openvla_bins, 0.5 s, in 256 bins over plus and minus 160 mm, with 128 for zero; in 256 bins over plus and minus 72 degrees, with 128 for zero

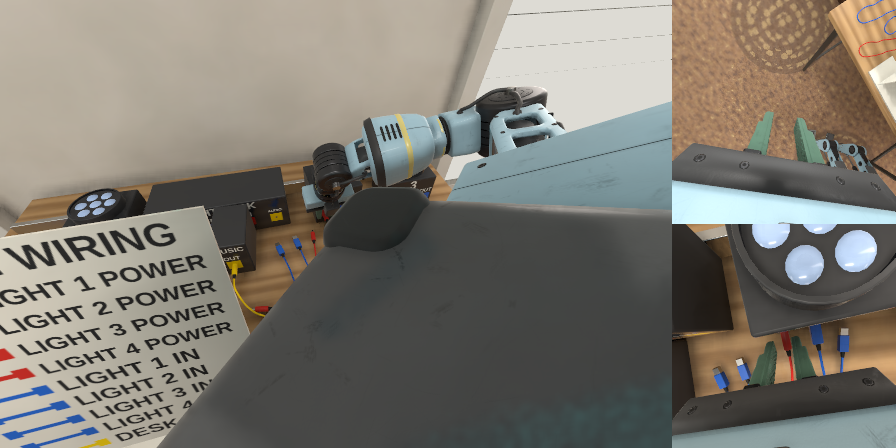R -30 -30 703, -11 37 92, 95 -23 20, 22. L -464 498 -136, -29 49 82, 54 -62 57, 30. Base. Head -58 48. Camera 564, 0 -67 -74

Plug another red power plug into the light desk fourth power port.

71 104 68 116 134 129 211 128 128 128 128 128 128 70 128 128 128 128 128
